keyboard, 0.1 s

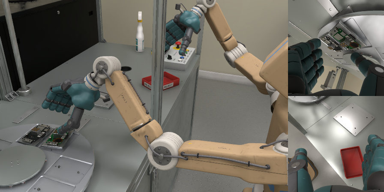R 138 412 1279, -59 73 -33, -44 4 89, 156, tips 0 -96 181, 43 93 184, 14 93 184, -14 93 184, -43 93 184. L -297 540 842, -68 73 1, 38 37 -85, 78, tips 0 55 181, 43 -49 184, 14 -49 184, -14 -49 184, -43 -49 184. Camera 665, 0 47 88, 100 -1 0

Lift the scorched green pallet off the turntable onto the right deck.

L> a1 f1 w1 k4 e4 j1 x10 thumb 0 -3 0 index 0 1 0 middle 0 1 0 ring 0 1 0 little 0 1 0
